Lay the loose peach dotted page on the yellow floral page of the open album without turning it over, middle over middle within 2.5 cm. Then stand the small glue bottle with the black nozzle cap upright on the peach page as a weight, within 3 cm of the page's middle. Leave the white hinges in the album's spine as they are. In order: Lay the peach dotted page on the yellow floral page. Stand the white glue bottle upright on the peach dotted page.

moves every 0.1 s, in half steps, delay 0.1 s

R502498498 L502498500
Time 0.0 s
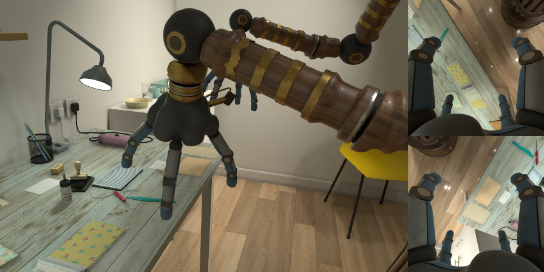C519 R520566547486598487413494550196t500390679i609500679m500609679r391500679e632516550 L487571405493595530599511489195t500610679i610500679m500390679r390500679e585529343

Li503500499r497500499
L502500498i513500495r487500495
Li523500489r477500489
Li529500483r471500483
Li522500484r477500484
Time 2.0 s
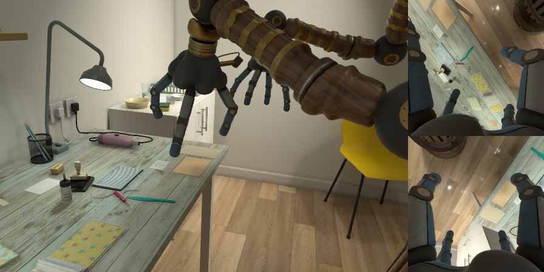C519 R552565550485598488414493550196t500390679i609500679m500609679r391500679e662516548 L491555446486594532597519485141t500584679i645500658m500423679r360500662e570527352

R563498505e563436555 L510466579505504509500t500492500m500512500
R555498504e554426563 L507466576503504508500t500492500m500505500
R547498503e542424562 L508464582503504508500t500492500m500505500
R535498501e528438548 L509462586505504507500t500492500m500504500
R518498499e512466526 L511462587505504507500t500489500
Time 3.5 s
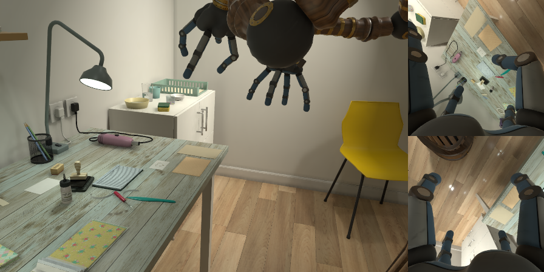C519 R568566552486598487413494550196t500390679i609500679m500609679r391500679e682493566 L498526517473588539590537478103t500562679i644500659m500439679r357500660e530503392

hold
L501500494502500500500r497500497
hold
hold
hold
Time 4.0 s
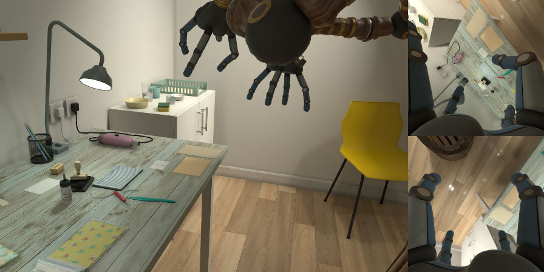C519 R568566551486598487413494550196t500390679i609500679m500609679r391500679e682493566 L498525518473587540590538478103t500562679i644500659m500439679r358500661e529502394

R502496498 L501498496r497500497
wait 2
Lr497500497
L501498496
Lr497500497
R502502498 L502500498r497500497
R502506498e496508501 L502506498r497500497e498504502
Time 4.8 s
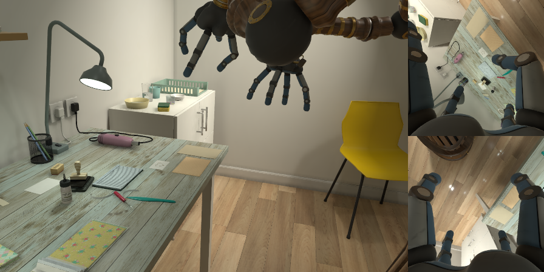C519 R568565551486598487413494550196t500390679i609500679m500609679r391500679e682493566 L498525518473587540590538478103t500562679i644500659m500439679r360500663e529502393

R501514496e496518503 L503514495r494500494e496514503
R501522496e496526503 L501522496e496522503
R502528498e496532503 L502528498e499528504
R502534498e496536501 L502534498e499534504
R502540498e496540501 L502540498e500540502
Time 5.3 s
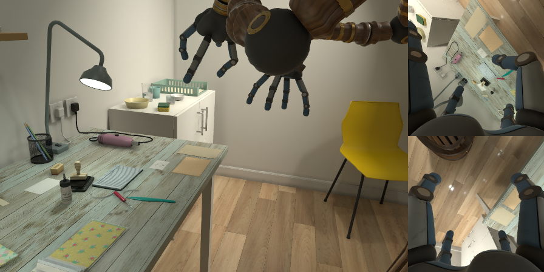C519 R568571551486598487413494550196t500390679i609500679m500609679r391500679e682498566 L498531518473587540590538478103t500562679i644500659m500439679r360500663e529507393

R502546498e496544499 L502546498e502542502
R502546498e496544499 L501546496e502542502
R502540498e496542501 L501540496e500540502
R502538498e496540501 L502538498e498538502
R502538498e496540501 L502538498e498538502
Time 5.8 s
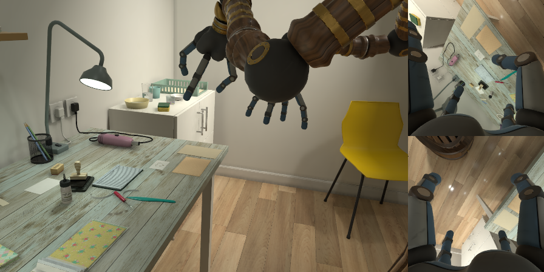C519 R568584551486598487413494550196t500390679i609500679m500609679r391500679e682510566 L498543518473587540590538478103t500562679i644500659m500439679r360500663e530519393

R502536498e496540503 L502536498e498536502
R502536498e496540503 L502536498e498538502
R502538498e496542501 L502538498e498538502
R502538498e496542501 L501538496e498538502
R502538498e496540503 L501538496e498538502
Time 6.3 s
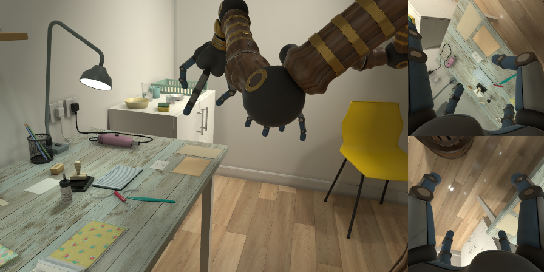C519 R568595551486598487413494550196t500390679i609500679m500609679r391500679e682521566 L498554518473587540590538478103t500562679i644500659m500439679r360500663e530530393

R502538498e496540503 L502538498e499538504
R500536498e496540503 L502536498e499538504
R500538498e496542501 L502538498e498538502
R502540498e496542501 L502540498e498538502
R502538498e496540501 L502538498e498538502
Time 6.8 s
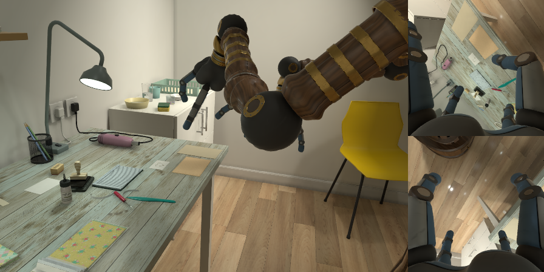C519 R568606551486598487413494550196t500390679i609500679m500609679r391500679e682533566 L498566518473587540590538478103t500562679i644500659m500439679r360500663e530541393

R502534498e496538503 L502534498e499538504
R502538498e496540501 L502538498e498538502
R502538498e496542501 L501538496e498538502
R502540498e496542501 L499540496e500540502
R502538498e496540503 L500538498e499538504
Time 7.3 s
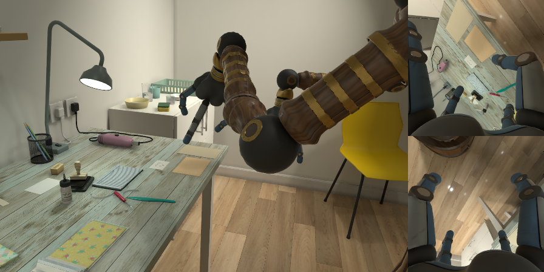C519 R568617551486598487413494550196t500390679i609500679m500609679r391500679e682544566 L498577518473587540590538478103t500562679i644500659m500439679r360500663e530552393

R500538498e496540501 L502538498e499538504
R500534498e496540501 L502534498e498536502
R502536498e496540501 L502536498e498536502
R502536498e498540502 L502536498e498538502
R502538498e498542502 L502540498e498540502
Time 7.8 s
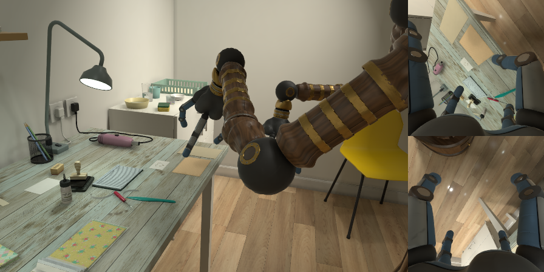C519 R568628551486598487413494550196t500390679i609500679m500609679r391500679e682555566 L498588518473587540590538478103t500562679i644500659m500439679r360500663e530563393

R502542498e496544501 L502542498e500542502
R502542498e496542501 L502540498e500540502
R500538498e496540501 L502538498e498538502
R500534498e496540501 L502536498e498536502
R502536498e498540500 L502536498e498538502
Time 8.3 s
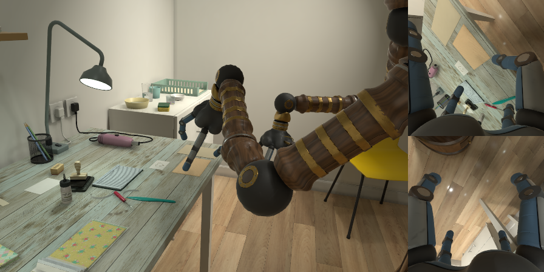C519 R568640551486598487413494550196t500390679i609500679m500609679r391500679e682566566 L498599518473587540590538478103t500562679i644500659m500439679r360500663e530575393

R502534498e498538502 L502534498e498538502
R502528498e497538505 L502528498e495534505
R502520498e497532505 L500520498e495526505
R500514500e496520503 L500512498e496516503
R500506500 L502506498
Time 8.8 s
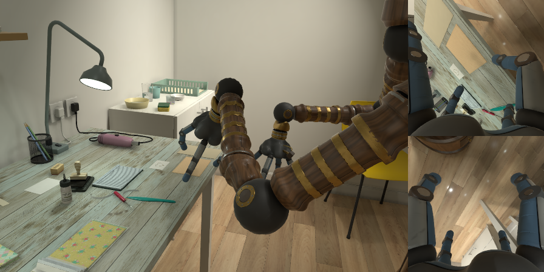C519 R568648551486598487413494550196t500390679i609500679m500609679r391500679e682576566 L498608518473587540590538478103t500562679i644500659m500439679r360500663e529585393

R502502498
hold
hold
L500502500
L494506517493500495500
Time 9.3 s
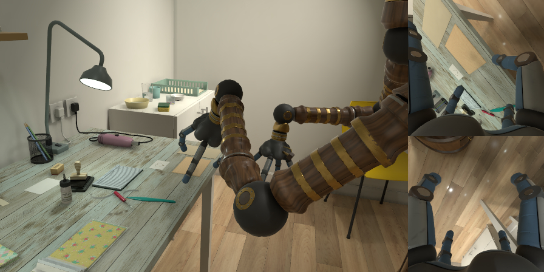C519 R568649551486598487413494550196t500390679i609500679m500609679r391500679e682577566 L498609518473587540590538478103t500562679i644500659m500439679r360500663e529585393

L488510538484500490500
L485512551480500487500
L484514553477500483500
L483514549475500484500
L485516547475500484500
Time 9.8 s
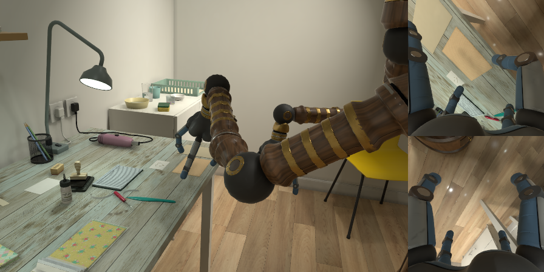C519 R568650551486598487413494550196t500390679i609500679m500609679r391500679e682577566 L495613528482595526593525473103t500562679i644500659m500439679r360500663e524573410

L488518542478500485500
L490518538480500487500
L489518534484500488500
L490520528487500492500
L493520521491500493500
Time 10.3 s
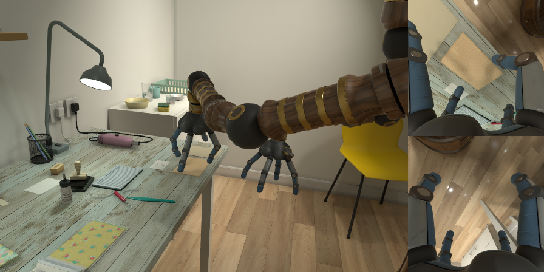C519 R568650551486598487413494550196t500390679i609500679m500609679r391500679e682577566 L491619540497600505595504470103t500562679i644500659m500439679r360500663e527554437

L498512510
L498502500500500502500
L499498496
L501498496
hold
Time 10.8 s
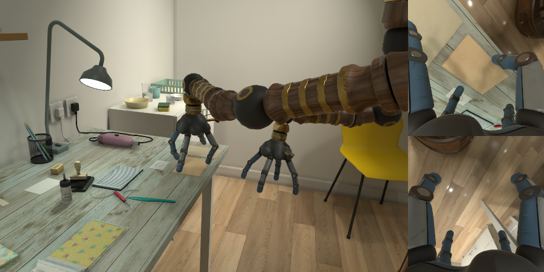C519 R568649551486598487413494550196t500390679i609500679m500609679r391500679e682577566 L490622543500600500595500470103t500562679i644500659m500439679r360500663e532547447

hold
L501504496
L501508494
L501510494
L501508496
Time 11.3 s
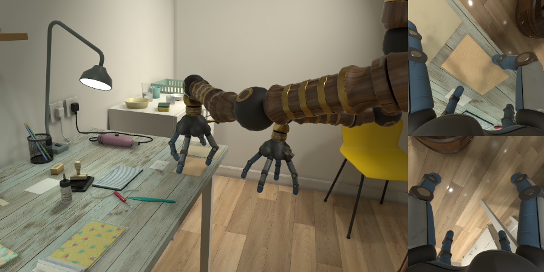C519 R568650551486598487413494550196t500390679i609500679m500609679r391500679e682577566 L490623543500600500595500470103t500562679i644500659m500439679r360500663e532548446

L503508495
L503508495
L501508496
L502508498
L502508498
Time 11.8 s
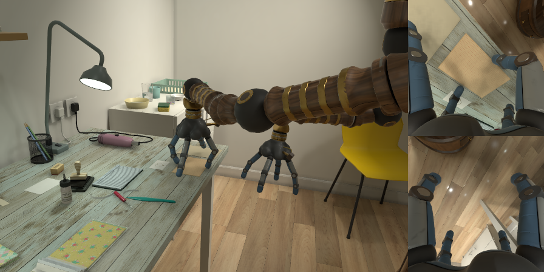C519 R568650551486598487413494550196t500390679i609500679m500609679r391500679e682577566 L490626542500600500595500470103t500562679i644500659m500439679r360500663e532549446

L503510495
L501498496
hold
L502498498
hold
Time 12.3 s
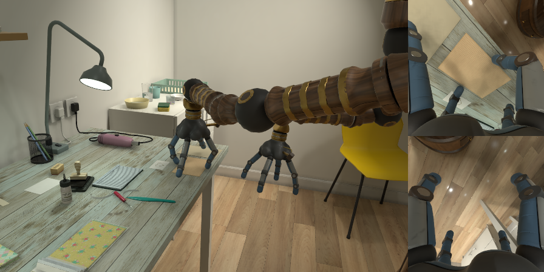C519 R568650551486598487413494550196t500390679i609500679m500609679r391500679e682577566 L490626543500600500595500470103t500561678i644500659m500438679r360500663e532549447

hold
hold
Lt500497500i502500498m501503500
Lt500492500m500509500
Lt500489500m500512500
L503500495t500489500m500512500
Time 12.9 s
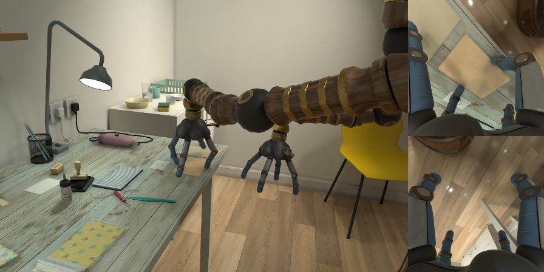C519 R568650551486598487413494550196t500390679i609500679m500609679r391500679e682577566 L490626543500600500595500470094t500556679i643500660m500442679r360500663e532549446

L503500495t500497500m500504500
Lt500499499i501500499m500505498r496500496
Li498500502m500505498r499500499
Li496500503r501500501
L503498495i496500503r501500501
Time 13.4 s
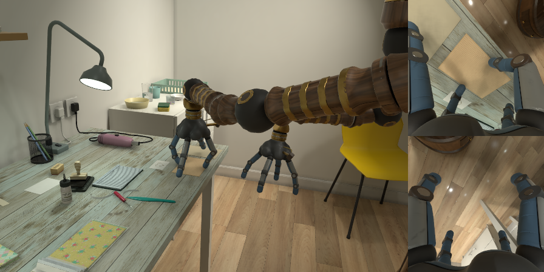C519 R568650551486598487413494550196t500390679i609500679m500609679r391500679e682577566 L490626543500600500595500470086t500552678i641500662m500446679r362500664e532549446

L503492495
L501484496i500500499r501500500
L502470498
L502464498
L501476496i504500497r505500504
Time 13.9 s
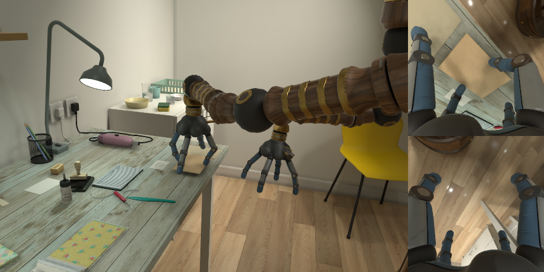C519 R568650551486598487413494550196t500390679i609500679m500609679r391500679e682577566 L490622543500600500595500470086t500552678i632500669m500447678r364500666e531549446

Lr507500505
hold
Lr501500500
L499494494r501500500
L490478477
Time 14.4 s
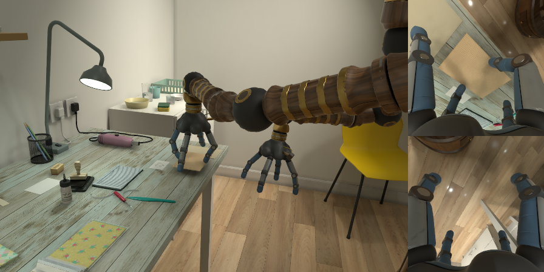C519 R568650551486598487413494550196t500390679i609500679m500609679r391500679e682577566 L490620542500600500595500470086t500552678i632500669m500447678r370500670e531548445

L481462456
L470462434
L461470417
L456482408e461520429
L455490406498500498500e467518428
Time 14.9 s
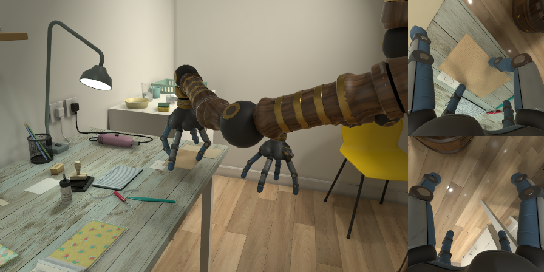C519 R568650551486598487413494550196t500390679i609500679m500609679r391500679e682577566 L482612527499600501595501470086t500552678i633500669m500447678r371500670e523553432

L455496404e471520430
L455500404
L453498404
L455498402
L455498404
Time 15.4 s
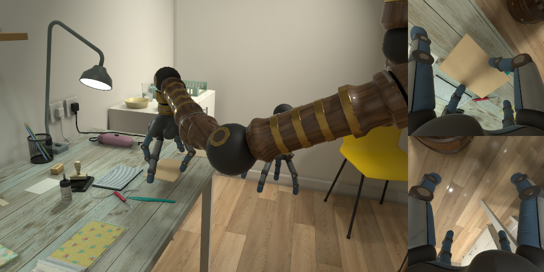C519 R568650551486598487413494550196t500390679i609500679m500609679r391500679e682577566 L469612500500600500595500470086t500552678i633500669m500447678r371500670e515561410

L455500404498502500500e486508435
L453498406e486502435
L453498404
L455500404500500498500
L455498404
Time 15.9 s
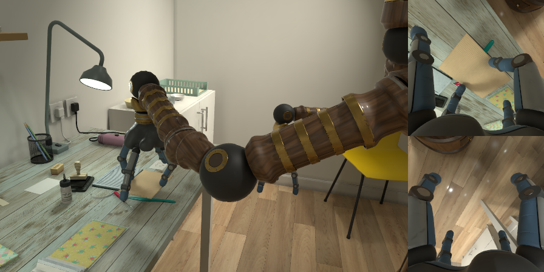C519 R568650551486598487413494550196t500390679i609500679m500609679r391500679e682577566 L456612474500600500595500469086t500552678i633500669m500447678r371500670e512565390

L455498406
L455498406e494494444
L453500406e492490445
L453500404
L455504404498502500500
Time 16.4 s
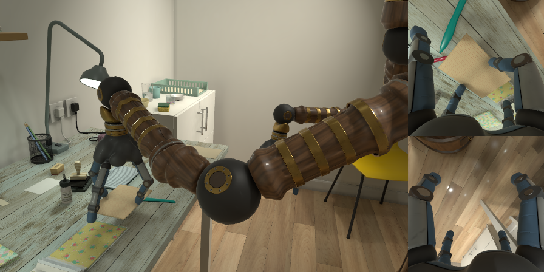C519 R568650551486598487413494550196t500390679i609500679m500609679r391500679e682577566 L443612448500600500595500469086t500552678i633500669m500447678r371500670e511565373

L458510407
L461518417
L467526428
L476530451e503498479
L487528470
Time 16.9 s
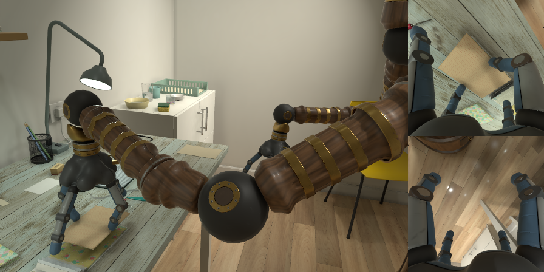C519 R568650551486598487413494550196t500390679i609500679m500609679r391500679e682577566 L432617425501600500595499468086t500552678i633500669m500447678r371500670e512566362

L496514486
hold
hold
hold
L502500498
L500510498
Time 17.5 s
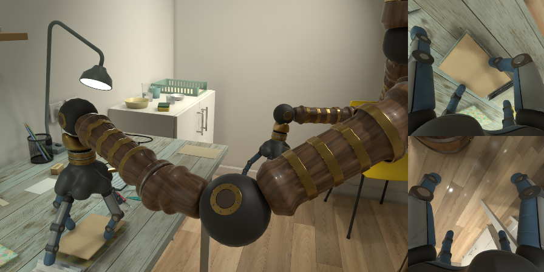C519 R568650551486598487413494550196t500390679i609500679m500609679r391500679e682577566 L431620423500600499595500468086t500552678i633500669m500447678r371500670e512566360

L500520500
L500520500
L500512500i505500496
L502506498t500499500m500502500r496500498
Lt500503500i509500493m500498500r489500492
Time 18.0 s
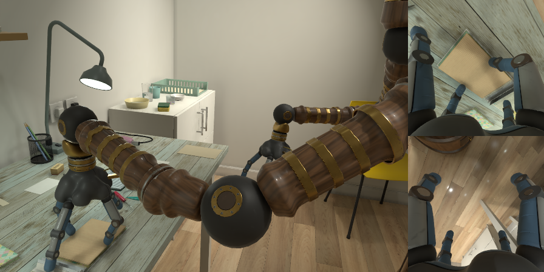C519 R568650551486598487413494550196t500390679i609500679m500609679r391500679e682577566 L430624423500600499595499468086t500552678i633500669m500447678r371500670e513567361

Lt500505500m500495500r486500490
Lt500505501i506500495r488500490
Li505500496
Li505500496
Lt500501500i505500496r495500496
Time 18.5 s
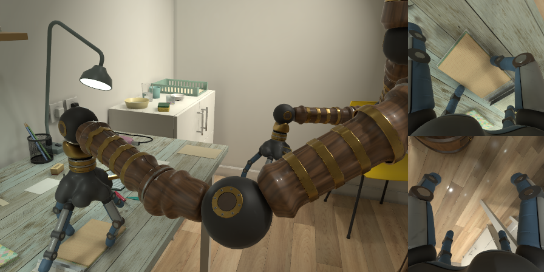C519 R568650551486598487413494550196t500390679i609500679m500609679r391500679e682577566 L431625423500600499595500468096t500558679i639500664m500442678r357500661e513567361

Li505500495r495500496
Li503500497
Li503500497
L502494498i503500497
L502476498i505500496
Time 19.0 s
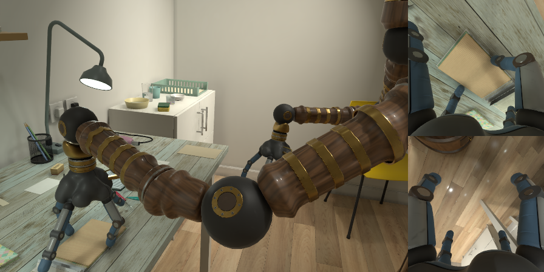C519 R568650551486598487413494550196t500390679i609500679m500609679r391500679e682577566 L431625423500600499595500468097t500558679i643500661m500442678r354500658e513567361

L502456498
L502444500i503500497
L502446500
L500468498
L500490498
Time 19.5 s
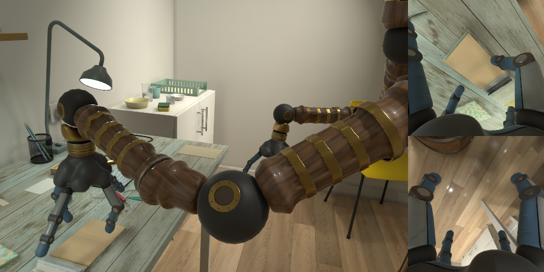C519 R568650551486598487413494550196t500390679i609500679m500609679r391500679e682577566 L431614423500600499595500468097t500558679i646500658m500442678r354500658e511564360

hold
hold
hold
Lt500507502i495500504m500492502r505500504
Lt500519504i484500512m500476504r516500512
L502498498t500535502i472500517m500460502r527500517
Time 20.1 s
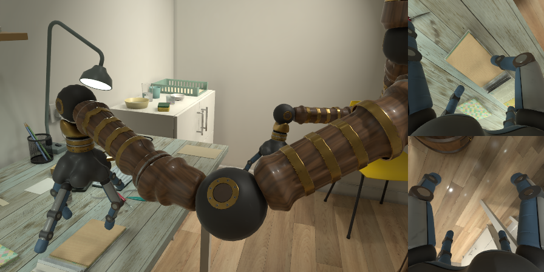C519 R568650551486598487413494550196t500390679i609500679m500609679r391500679e682577566 L430613423500600499595500468100t500560680i645500658m500440679r355500659e511563360

Lt500540498i470500516m500459498r529500516
Lt500527497i479500510m500472496r521500510
Lt500515497
Lt500508499
Lt500506499
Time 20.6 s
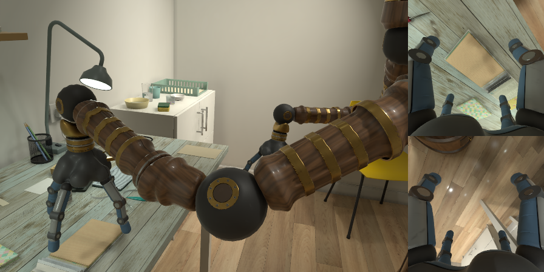C519 R568650551486598487413494550196t500390679i609500679m500609679r391500679e682577566 L431613423500600499595500468195t500606680i611500678m500392679r389500678e511563360

Lt500501499m500499500
L502496500t500495500i496500501m500503500r503500500
L497484507502500502500t500489500i491500500m500509500r509500500
L490468516502498502500t500488500i488500500m500512500r512500500
L487452522507490505500t500491500i489500500m500511500r511500500e485476510
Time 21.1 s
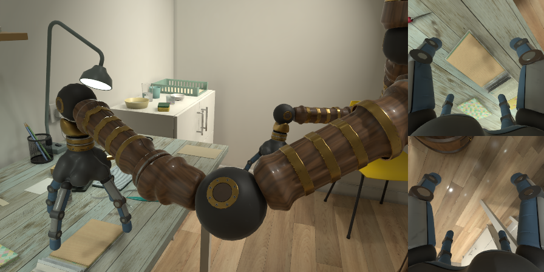C519 R568650551486598487413494550196t500390679i609500679m500609679r391500679e682577566 L430611424500600500595500468191t500605679i606500679m500395679r394500679e510563360

L486444528512484510500t500493500i489500500m500511500r511500500
L482446531512480514500t500495500i488500500m500511500r511500500
L481454533512478514500t500495500i489500500m500511500r511500500
L481462535514478514500t500494500i488500500m500511500r511500500
L479470538514480514500t500492500i488500500m500511500r511500500
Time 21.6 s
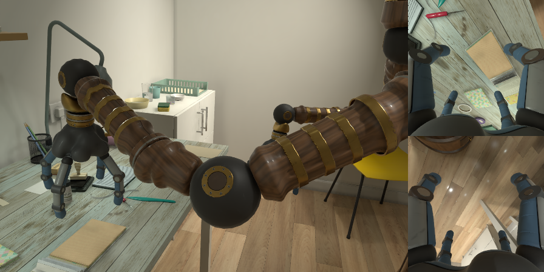C519 R568650551486598487413494550196t500390679i609500679m500609679r391500679e682577566 L425598433490599508598512483159t500592679i587500679m500413679r413500679e508560363

L478478540514480514500t500492500i488500500m500511500r511500500
L478486540514478514500t500491500i488500500m500511500r512500500
L478492540514480514500t500491500i488500500m500512500r512500500
L478496542514480514500t500491500i488500500m500512500r512500500
L476500542512478514500t500491500i488500500m500512500r512500500e503508520
